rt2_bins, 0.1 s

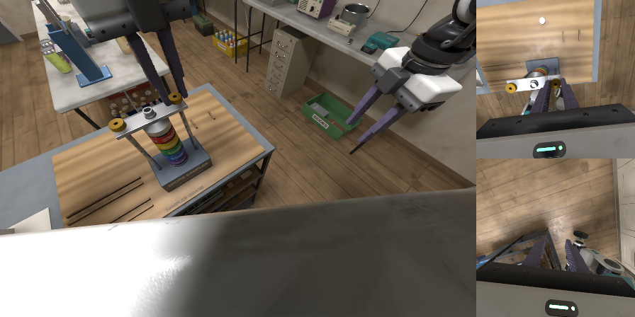R 378 -350 161, 0 0 -100, -100 -8 0, 50. L 423 96 269, 1 0 -100, 53 -85 0, 27. Base. Head -6 60. Camera 136 -7 484, 49 -5 -87, -10 -99 0

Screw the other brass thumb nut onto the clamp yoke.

0 128 128 128 128 128 128 155 128 128 128 128 129 83 214 128 128 128 128 128
